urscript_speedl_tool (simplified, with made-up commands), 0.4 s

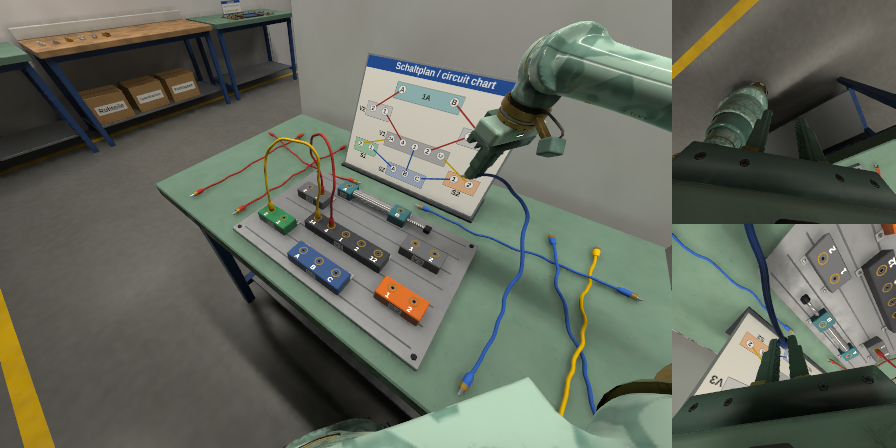R 294 298 425, -7 98 17, -93 0 -37, 13. L -454 320 74, 1 100 0, -10 0 100, 34. Base. Head -15 47. Camera 497, 0 74 68, 100 0 0

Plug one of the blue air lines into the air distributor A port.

right: speedl(in_tool([-0.040, 0.156, -0.064, -0.08, 0.27, -0.65]), a=5)
right: rq_move(255)
left: speedl(in_tool([0.000, 0.000, 0.000, 0.00, 0.00, 0.00]), a=5)
left: rq_move(177)
set_base([0.000, 0.000, 0.000])
set_head([0.00, 0.00])
